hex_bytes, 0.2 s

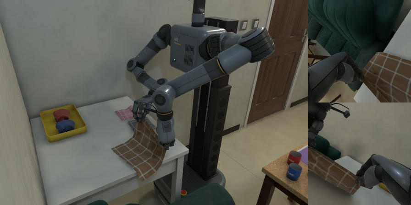R -68 580 949, -25 87 -42, -73 -46 -51, 0, tips 15 40 124, 24 48 124, 6 49 125, -13 47 121. L 33 577 759, -4 85 52, -21 -52 83, 0, tips 10 -54 119, 23 -37 119, 6 -60 130, -13 -48 120. Base. Camera 1477, 0 46 89, 100 0 0

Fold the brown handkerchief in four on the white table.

8056908537D27FF7F7FFF8008008008008008008008008008008008007077C1913800800800FF5800800800800800800800800800800800800800800800
